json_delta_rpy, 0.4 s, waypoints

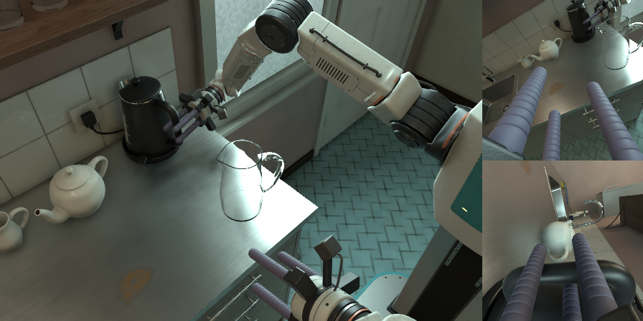R 380 -774 136, 98 14 -12, 2 55 83, 40. L 589 -228 345, -7 -92 -38, -97 15 -19, 60. Camera 859 -8 963, -48 -49 -73, -72 69 0

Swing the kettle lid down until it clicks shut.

{"right": {"position": {"x": -0.7, "y": -0.4, "z": -3.1}, "rotation": {"roll": -3.5, "pitch": -0.5, "yaw": 0.0}, "grip": 0.57}, "left": {"position": {"x": -0.5, "y": 0.3, "z": 0.4}}}
